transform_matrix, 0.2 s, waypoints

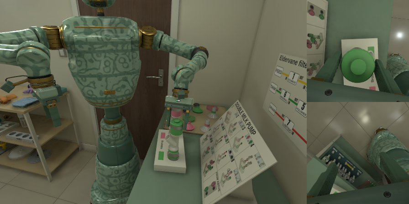R 420 -197 1091, 1 1 -100, -87 -50 -1, 80. L 461 260 1010, 28 -19 -94, -61 -80 -2, 61. Base. Camera 976 12 1366, -88 25 -40, 27 96 0
right matrix: 0.501 -0.866 0.009 0.420 -0.866 -0.501 0.009 -0.197 -0.003 -0.012 -1.000 1.091; gripper: 0.080
left matrix: 0.744 -0.605 0.282 0.461 -0.576 -0.796 -0.187 0.260 0.338 -0.023 -0.941 1.010; gripper: 0.061
base: 0.000 0.000 0.000

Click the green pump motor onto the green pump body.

right matrix: 0.499 -0.866 0.008 0.420 -0.866 -0.499 0.015 -0.198 -0.009 -0.015 -1.000 1.091
left matrix: 0.744 -0.605 0.284 0.461 -0.577 -0.796 -0.184 0.260 0.337 -0.027 -0.941 1.011; gripper: 0.070
base: 0.000 0.000 -0.001
